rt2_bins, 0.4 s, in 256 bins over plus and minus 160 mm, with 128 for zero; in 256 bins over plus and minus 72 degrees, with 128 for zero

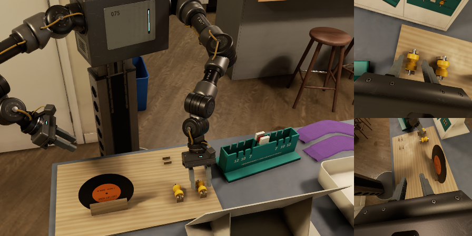R 451 -378 232, 22 67 -71, 95 -31 0, 34. L 673 -16 46, 47 -15 -87, -31 -95 0, 47. Base. Camera 1293 -547 956, -66 44 -61, 54 84 3

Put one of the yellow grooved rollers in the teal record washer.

0 128 128 128 128 128 128 176 131 127 123 128 128 128 146 128 128 128
